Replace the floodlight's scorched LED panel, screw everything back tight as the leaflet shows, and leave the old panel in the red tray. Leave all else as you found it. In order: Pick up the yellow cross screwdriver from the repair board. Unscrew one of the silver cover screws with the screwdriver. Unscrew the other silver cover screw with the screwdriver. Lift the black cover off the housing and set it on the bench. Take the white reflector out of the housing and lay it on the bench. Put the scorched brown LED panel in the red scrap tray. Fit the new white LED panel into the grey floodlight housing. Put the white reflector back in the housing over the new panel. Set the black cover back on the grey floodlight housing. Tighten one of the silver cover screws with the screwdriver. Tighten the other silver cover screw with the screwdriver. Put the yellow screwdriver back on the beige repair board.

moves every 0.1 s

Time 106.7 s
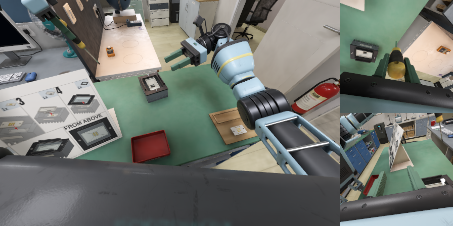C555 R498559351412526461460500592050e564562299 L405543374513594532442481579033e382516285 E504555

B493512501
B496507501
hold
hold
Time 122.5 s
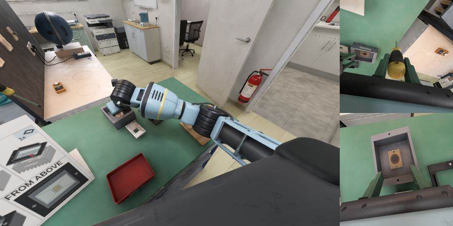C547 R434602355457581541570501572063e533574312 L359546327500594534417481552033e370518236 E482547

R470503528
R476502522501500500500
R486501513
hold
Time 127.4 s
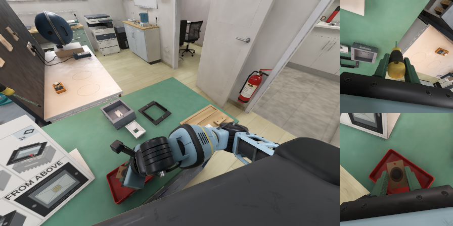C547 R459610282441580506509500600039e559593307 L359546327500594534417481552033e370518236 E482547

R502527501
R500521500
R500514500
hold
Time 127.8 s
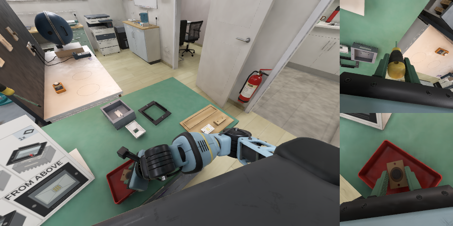C547 R460619282440580506509500600039e562596304 L359546327500594534417481552033e370518236 E482547

hold
R500500500
hold
R500500500500500500513
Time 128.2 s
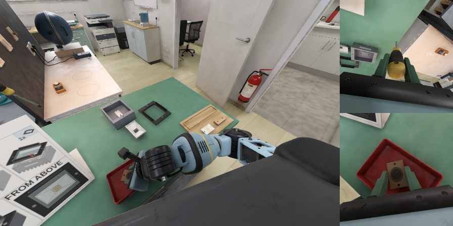C547 R460620282440580506509500600040e562597304 L359546327500594534417481552033e370518236 E482547

hold
hold
hold
R500497500
R500484500
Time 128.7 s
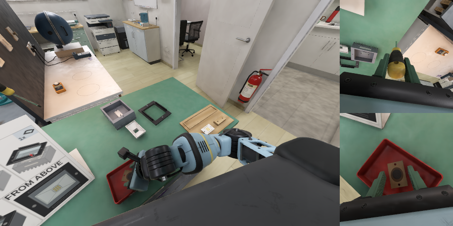C547 R460619282440580506509500600052e562596304 L359546327500594534417481552033e370518236 E482547

R503469501500499500500e493484512
R515465509500496500500
R529469518500493500500
R541482526500490500500
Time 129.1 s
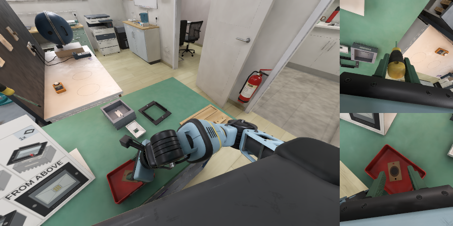C547 R466606286440580503504500600052e567588310 L359546327500594534417481552033e370518236 E482547

R548494529500488500500
R551500530500488500500
R551500530500488500500
R551500531500487500500
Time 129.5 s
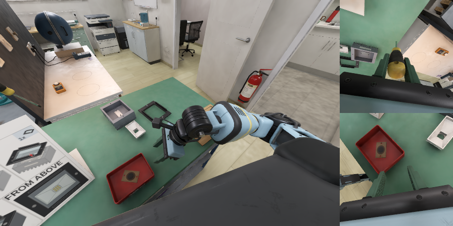C547 R488604299441580492486499599052e595579308 L359546327500594534417481552033e370518236 E482547

R551500532500487499500
R550500531499488499500
R550500531499487500500
R551501531500487500500
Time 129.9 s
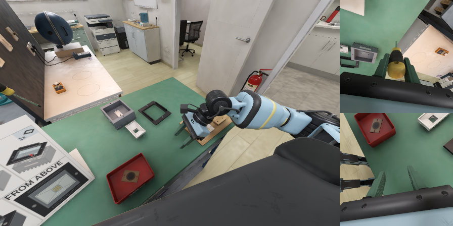C547 R510604313444580481468500595052e614569300 L359546327500594534417481552033e370518236 E482547

R551501531500487500500
R551500531500487500500
R551500531500488500500e512487493
R550502530500488500500
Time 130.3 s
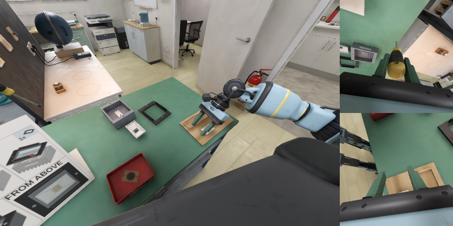C547 R530604325447580472453500588052e622563295 L359546327500594534417481552033e370518236 E482547

R546504528500488500500
R530514519500492500500
R514523509
R503518502501499499500
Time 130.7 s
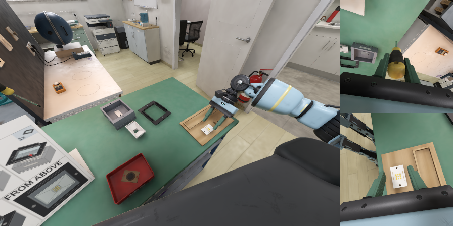C547 R547608334451580465441500581052e622563294 L359546327500594534417481552033e370518236 E482547

R500507500
hold
hold
R501508500
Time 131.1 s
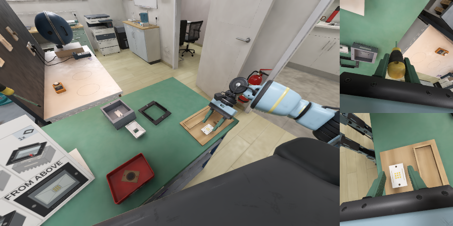C547 R547611335452580465441500581052e622564294 L359546327500594534417481552033e370518236 E482547

R501516500499499500500
R501516500
R501511500
R500506500
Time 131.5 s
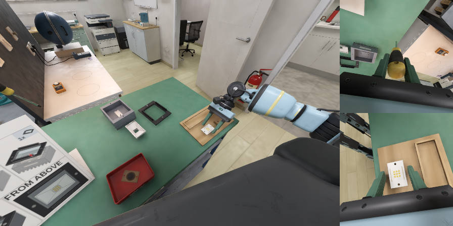C547 R548617335452580464440501580052e621566294 L359546327500594534417481552033e370518236 E482547

hold
hold
hold
R500500500500500500484
hold
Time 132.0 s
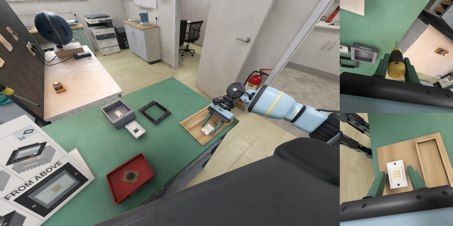C547 R547617335452580464440500580045e621566294 L359546327500594534417481552033e370518236 E482547

hold
hold
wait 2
R499483500
R496466501500502500500
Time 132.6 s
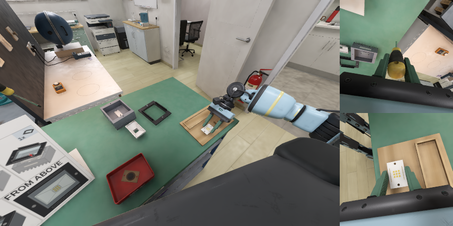C547 R547615335452580464440501580039e621566294 L359546327500594534417481552033e370518236 E482547

R484459504500506499500
R469462506500510500500
R454475510500514500500
R444490512500518500500e477505519
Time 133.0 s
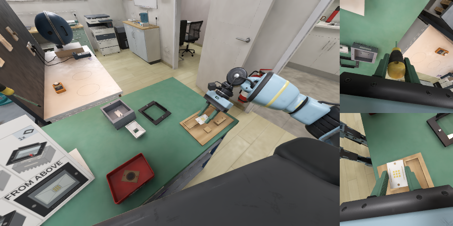C547 R535600338448580471453501588039e617564299 L359546327500594534417481552033e370518236 E482547

R440499513500519500500e473507520
R440500514501520501500
R440501514501520500500
R440500513501520500500
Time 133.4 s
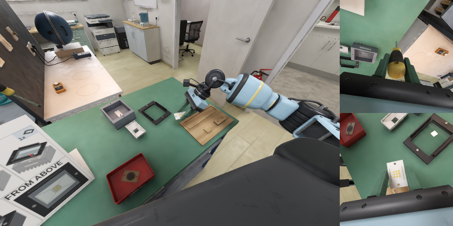C547 R508600343442580487480501598039e604567308 L359546327500594534417481552033e370518236 E482547

R440500514501520500500
R440501514500520500500
R441500514500520500500
R441501514501520500500
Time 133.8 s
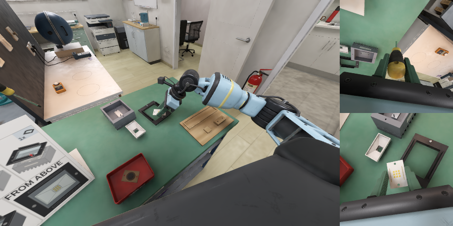C547 R482599349441581504509501600039e584569316 L359546327500594534417481552033e370518236 E482547

R441501514501521500500
R442501514501521500500
R442501514501520500500
R442501515501520500500
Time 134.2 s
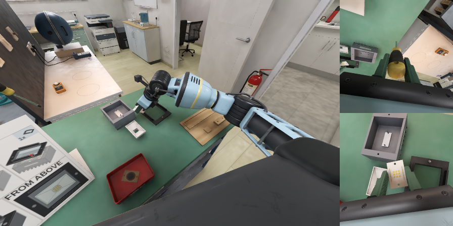C547 R457600355445580522538501592039e559569319 L359546327500594534417481552033e370518236 E482547

R442501514501520500500
R444502514501520500500
R450507512501518500500
R457514510501515500500
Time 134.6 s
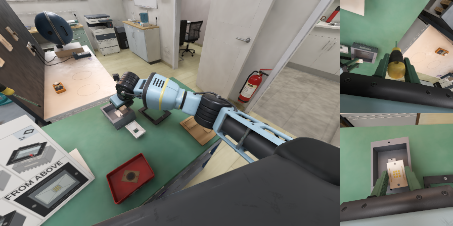C547 R433601361453580537563501578039e531565314 L359546327500594534417481552033e370518236 E482547

R474523507501509500500
R491527503501504500500
R501521502
hold
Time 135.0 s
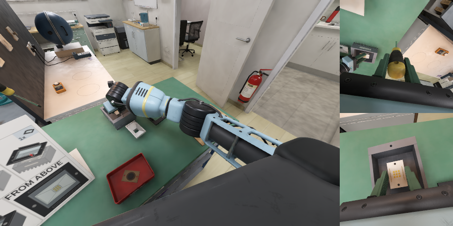C547 R426609362457580541569501572039e520566308 L359546327500594534417481552033e370518236 E482547

hold
hold
hold
hold
hold
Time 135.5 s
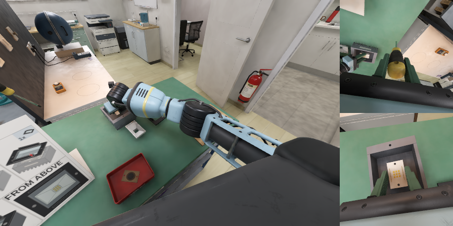C547 R426610363456580541569500572039e520566308 L359546327500594534417481552033e370518236 E482547

hold
R499504499
R499507498
R499508498
R500507500
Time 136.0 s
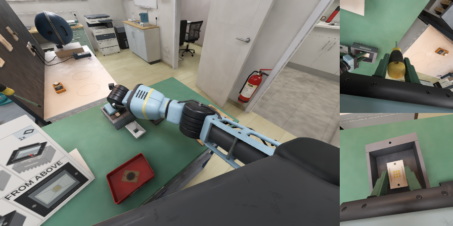C547 R426613362457580541569500572039e520567308 L359546327500594534417481552033e370518236 E482547

R500507500
R500506500
hold
hold
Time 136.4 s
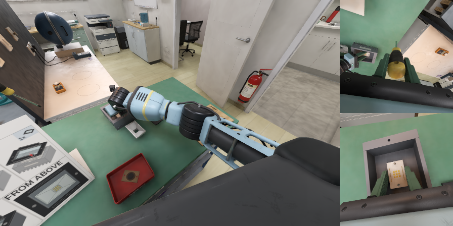C547 R426615362456580541569500572039e520568307 L359546327500594534417481552033e370518236 E482547

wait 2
R500502500500500500525
hold
R500501500
hold
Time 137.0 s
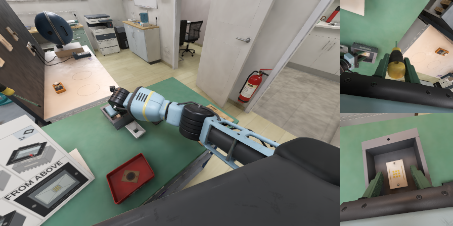C547 R426615362456580541569500572064e520568307 L359546327500594534417481552033e370518236 E482547

R500491500
R500477500
R505465495
R515460487500500499500
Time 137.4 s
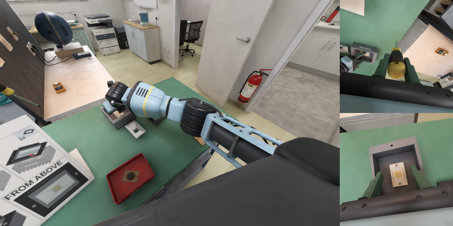C547 R426606361456580542569500572064e522565310 L359546327500594534417481552033e370518236 E482547

R525469479
R533485471
R539497465
R542500463
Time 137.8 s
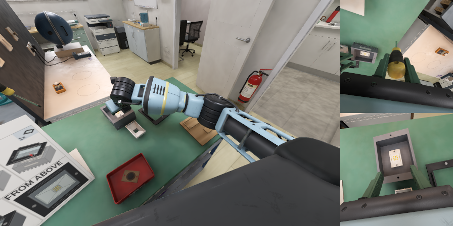C547 R437598351457580542569500572064e539567316 L359546327500594534417481552033e370518236 E482547

R541506464
R535517468
R526526476499501499500
R513531488
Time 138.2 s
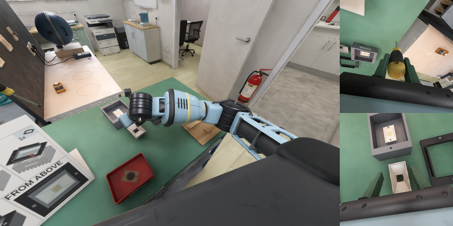C547 R453602337457580542569500572064e554574317 L359546327500594534417481552033e370518236 E482547

R503527496500500500500
R500514499
hold
hold
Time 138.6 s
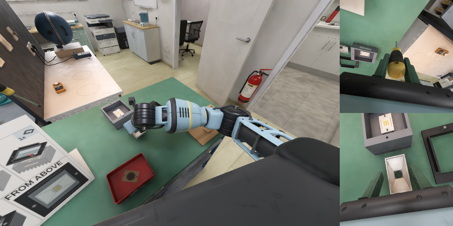C547 R455610335457580542570500572064e555578315 L359546327500594534417481552033e370518236 E482547

hold
R500510500
R501518500499500500500
R501518500
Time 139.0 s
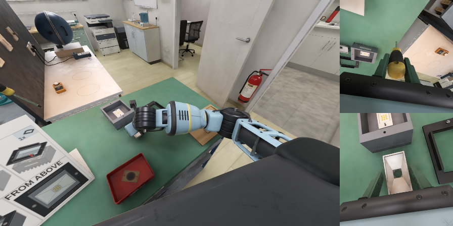C547 R456615335457580541570500572064e556580315 L359546327500594534417481552033e370518236 E482547

R500511500500500500500
R500506499
hold
hold
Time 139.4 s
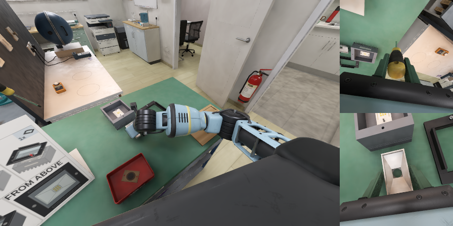C547 R456618335457580541570500572064e556581314 L359546327500594534417481552033e370518236 E482547

R500500500500500500488
hold
hold
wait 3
R500485501
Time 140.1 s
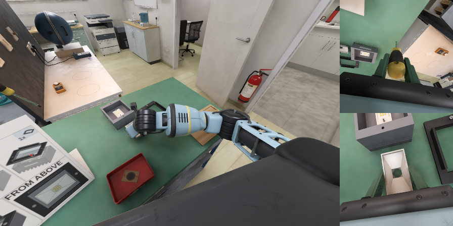C547 R456618335457580541570500572055e556581314 L359546327500594534417481552033e370518236 E482547

R499470502e497483508
R493459507
R485458513
R474468523
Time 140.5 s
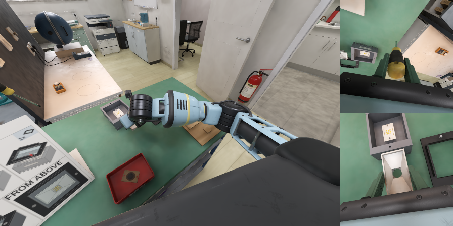C547 R452602338457580541570500572055e551572317 L359546327500594534417481552033e370518236 E482547

R465482532
R460492536
R460498536
R464504533
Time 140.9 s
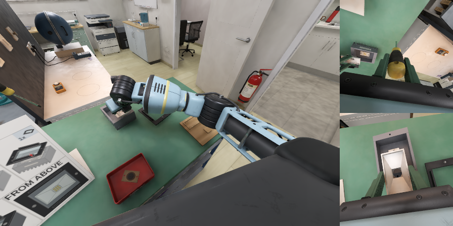C547 R436597353458581541570500572055e534565315 L359546327500594534417481552033e370518236 E482547

R468508530
R478515520
R490523509
R498520503
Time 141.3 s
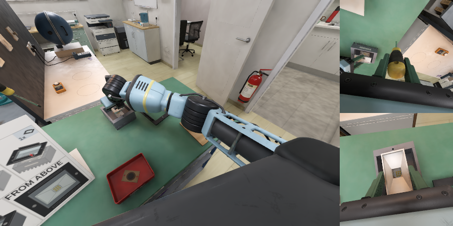C547 R427603362458581541570500572055e522563310 L359546327500594534417481552033e370518236 E482547

hold
R501502500
hold
hold
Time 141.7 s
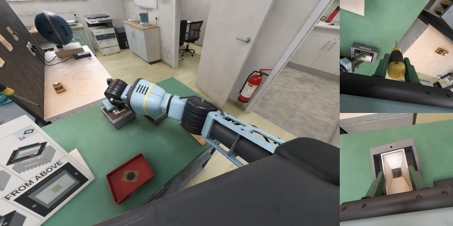C547 R427606362457580542570500572055e522564310 L359546327500594534417481552033e370518236 E482547

hold
R499503499
R499506499500499500500
R499507499
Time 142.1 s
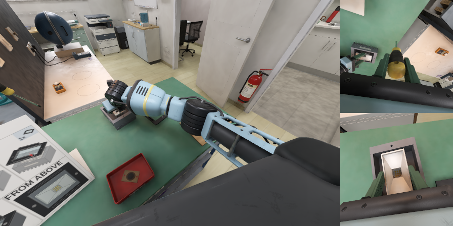C547 R426607362457580541569500572055e521565309 L359546327500594534417481552033e370518236 E482547

R500506500
R500506500
R500506500
hold
